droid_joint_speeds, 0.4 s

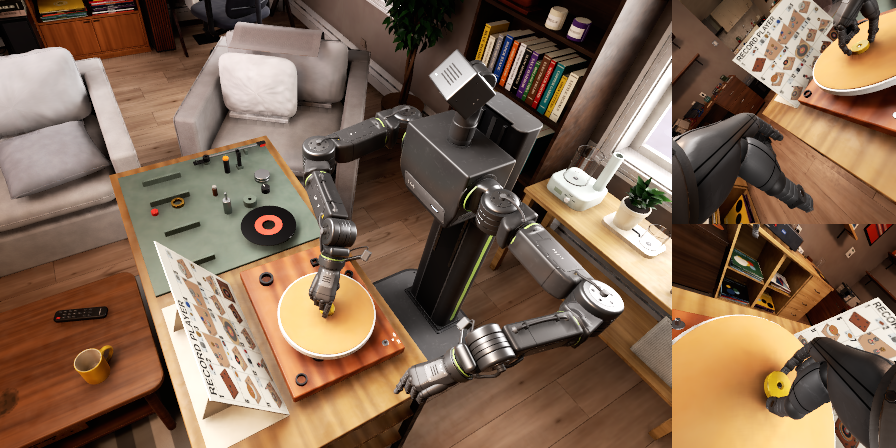R joints 88 1 -89 79 66 -60 38, 529 170 115, 0 0 -100, 70 71 0, 20, tips 12 17 104, 12 61 105, 5 38 52, -9 36 47, -18 35 43. L joints 82 91 -72 99 99 -63 -13, 473 460 177, 0 0 -100, -94 34 0, 54, tips 13 6 104, 13 -83 106, 5 -37 63, -8 -34 56, -18 -33 50. Torso joints 643. Base. Camera 853 689 1067, -37 -58 -73, -88 48 6

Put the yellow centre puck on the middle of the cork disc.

[0.00, 0.00, 0.00, -0.01, 0.00, 0.00, 0.00, 0.74, -0.005, -0.032, 0.005, -0.004, 0.032, 0.006, 0.000, 0.000, 0.000, 0.000, 0.000, 0.000, 0.000, 0.000, 0.000, 0.00, 0.00, 0.00, 0.00, 0.00, 0.00, 0.00, 0.34, 0.000, 0.000, 0.000, 0.000, 0.000, 0.000, 0.000, 0.000, 0.000, 0.000, 0.000, 0.000, 0.000, 0.000, 0.000, 0.000, 0.000, 0.000, 0.000]
